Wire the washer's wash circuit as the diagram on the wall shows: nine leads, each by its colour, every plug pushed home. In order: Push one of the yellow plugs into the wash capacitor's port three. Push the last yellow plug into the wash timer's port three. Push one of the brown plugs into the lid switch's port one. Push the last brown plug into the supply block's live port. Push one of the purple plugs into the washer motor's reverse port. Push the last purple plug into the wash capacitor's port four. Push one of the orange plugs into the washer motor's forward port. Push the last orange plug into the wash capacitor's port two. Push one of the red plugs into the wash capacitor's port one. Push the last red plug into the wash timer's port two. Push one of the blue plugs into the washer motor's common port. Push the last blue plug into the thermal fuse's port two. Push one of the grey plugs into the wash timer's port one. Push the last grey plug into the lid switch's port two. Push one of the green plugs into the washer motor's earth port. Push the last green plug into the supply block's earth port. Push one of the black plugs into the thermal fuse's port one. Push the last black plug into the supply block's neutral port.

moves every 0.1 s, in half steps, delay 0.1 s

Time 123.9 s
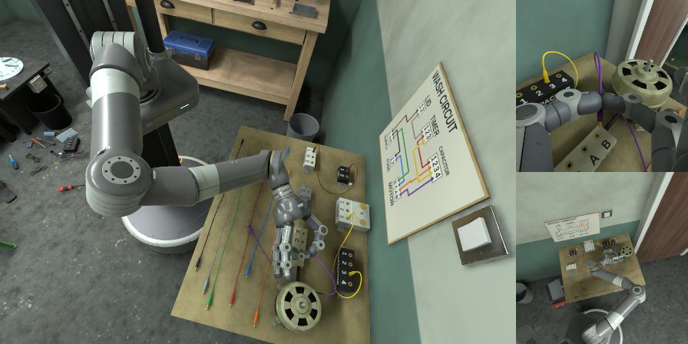C557 R555667285543528414412493454000t500488657i530595676m500507660r470597676e446608301

R499510498
R497500499
hold
hold
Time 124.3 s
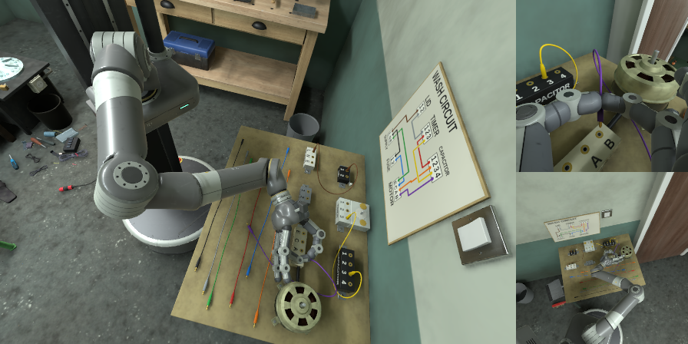C557 R555671284543524413411493454000t500488657i530595676m500507660r470597676e447611302

R500514500
R501526502
R501528497
R501522493
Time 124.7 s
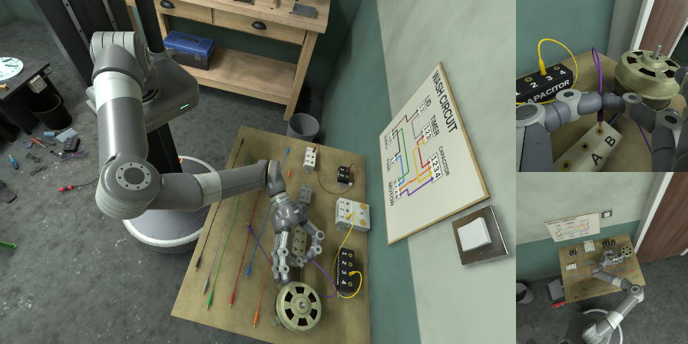C557 R555674284543524413411493454000t500488657i530595676m500507660r470597676e448612302

R500514496
R496506502
R489504510
R484504517
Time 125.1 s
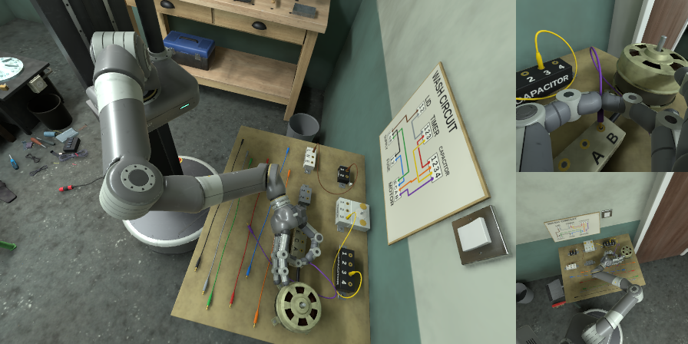C557 R555677283543524413411493454000t500488657i530595676m500507660r470597676e448614303

R484506521
R484510521
R488512517
R494514512501500502500
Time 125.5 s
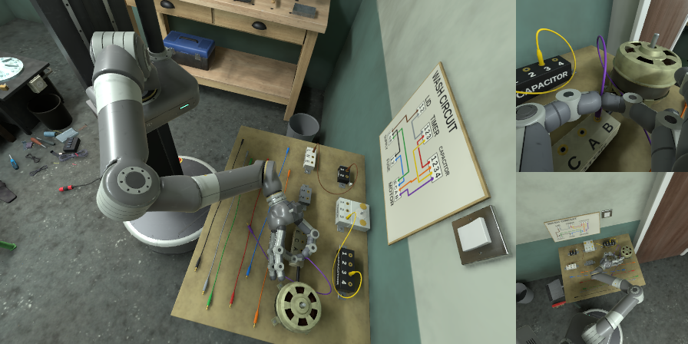C557 R552677287543523413411494454000t500487658i530595676m500507660r470597676e446616302

hold
R498512505
hold
hold
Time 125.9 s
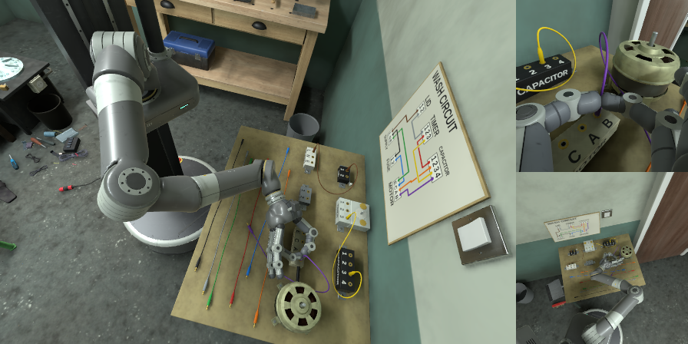C557 R552677287543522413411493454000t500487658i530595676m500507660r470597676e446616302

R496526506t500516490m500476483
R496538506t500517489m500475482
R496534506t500517488m500474481
R495532507t500517488r500499500
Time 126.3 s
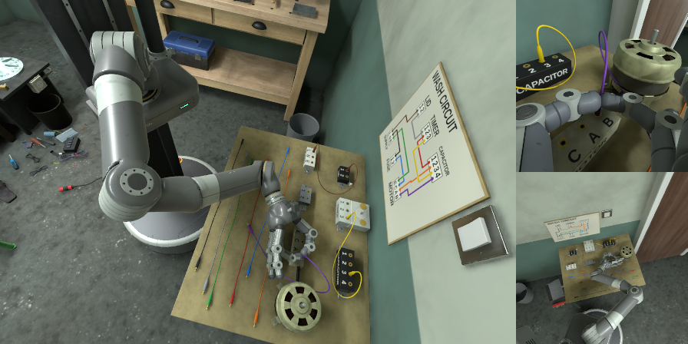C557 R552678287543521412411493454000t500487659i530595676m500507661r470597676e447617303

hold
hold
R495514507t500516489i500499501m500475482r500498500
R495498507i500500501m500476483r500499500
R495496507t500511492i500507497m500484488r500507497
